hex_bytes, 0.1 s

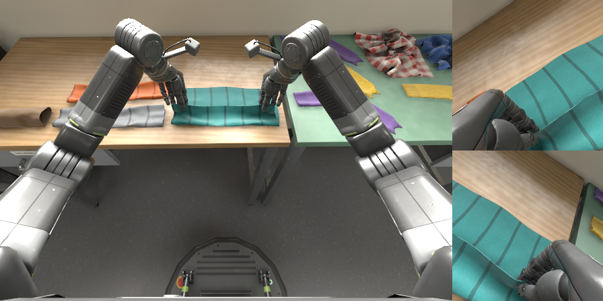R 115 457 423, -15 93 -33, 0 33 94, 0, tips 14 41 125, 23 51 126, 4 50 126, -12 47 122, -28 49 109. L -132 456 428, 15 93 -32, 1 -33 -94, 0, tips 16 -40 125, 24 -50 126, 4 -48 126, -13 -47 122, -28 -49 109. Base. Head 0 52. Camera 1271, 0 86 50, 100 0 0

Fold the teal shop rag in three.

7FE8328238BD801813FFF8008008008008008008008008008008008008008008008017D082274280C7ECFFF800800800800800800800800800800800800800800800800800800800800
